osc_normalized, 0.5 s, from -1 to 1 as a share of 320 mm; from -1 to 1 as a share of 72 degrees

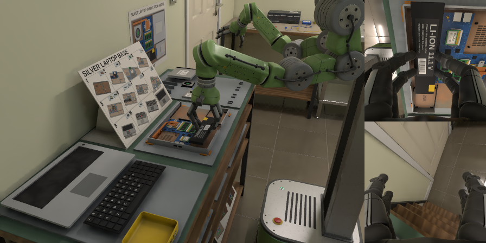R 563 -475 959, 50 -50 -71, -86 -36 -35, 126, tips 18 -74 147, 18 74 147, -18 74 147, -18 -74 147. L 448 390 864, 0 1 -100, 100 0 0, 31, tips 19 23 146, 18 -24 146, -18 -24 146, -18 25 147. Base. Camera 183 1308 1392, 31 -82 -47, -94 -35 -1

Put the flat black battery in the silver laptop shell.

[0.000, 0.000, 0.000, 0.000, 0.000, 0.000, -1.00, 0.000, 0.000, 0.000, 0.000, 0.000, 0.000, 0.000, 0.000, 0.000, 0.000, 0.000, 0.000, 0.001, -0.018, -0.008, 0.000, 0.000, 0.000, 0.75, 0.000, 0.000, 0.000, 0.000, 0.000, 0.000, 0.000, 0.000, 0.000, 0.000, 0.000, 0.000, 0.000, 0.000, 0.000]
